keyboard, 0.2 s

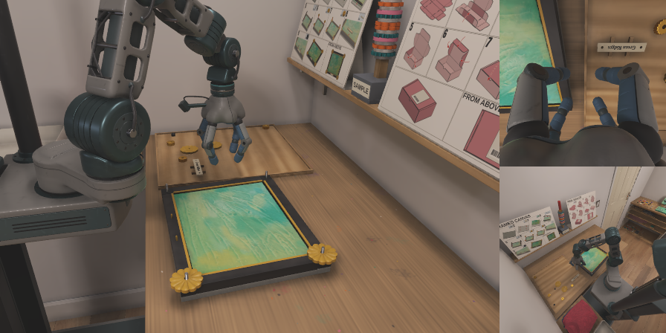R -66 426 958, 0 100 0, 53 0 85, 66, tips 0 -43 158, 43 0 157, 0 42 157, -42 0 157. Base. Camera 520, 0 44 90, 100 -1 0

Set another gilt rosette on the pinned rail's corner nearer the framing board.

> a25 w41
